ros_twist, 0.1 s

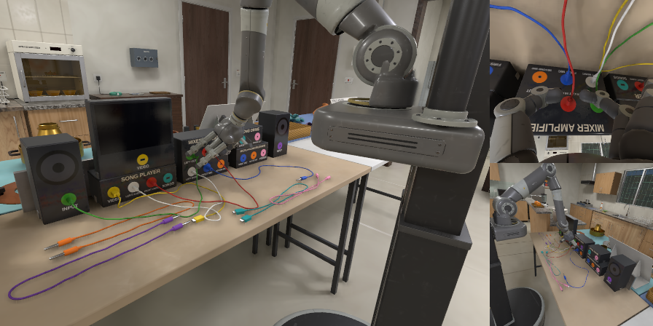R 603 -115 114, 54 -4 -84, 13 99 3, 27, tips 0 -26 158, 30 125 156, 0 24 160, -30 125 157. Base. Camera -7 718 437, 47 -82 -32, -86 -51 4

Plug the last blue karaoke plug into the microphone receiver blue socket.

twist: {linear: {x: -0.027, y: -0.009, z: 0.086}, angular: {x: 0.00, y: 0.00, z: 0.00}}
gripper: {position: 0.027}
thumb: {thumb_x: 0.000, thumb_y: 0.000, thumb_z: 0.000}
index: {index_x: 0.000, index_y: 0.000, index_z: 0.000}
middle: {middle_x: 0.000, middle_y: 0.000, middle_z: 0.000}
ring: {ring_x: 0.000, ring_y: 0.000, ring_z: 0.000}
cmd_vel: {linear: {x: 0.000, y: 0.000}, angular: {z: 0.00}}
